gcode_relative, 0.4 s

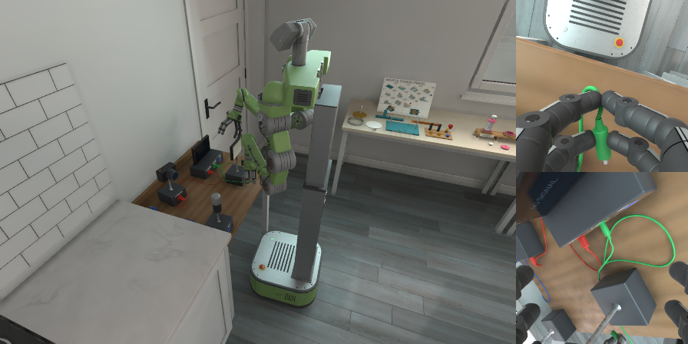R 465 -212 217, 18 53 -83, -51 -67 -54, 112, tips 18 -64 147, 18 64 147, -18 64 147, -18 -64 146. L 249 10 69, -7 8 -99, -20 98 9, 0, tips 19 6 148, 18 -7 148, -18 -11 145, -18 12 145. Base. Camera -183 1259 1111, 24 -77 -60, -95 -30 0

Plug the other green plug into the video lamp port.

T1 G91 G1 X0.0 Y0.0 Z0.0 A0.0 B0.0 C0.0 S111.6
T2 G91 G1 X-9.0 Y-47.8 Z-25.1 A-3.6 B-1.9 C-19.4 S0.0
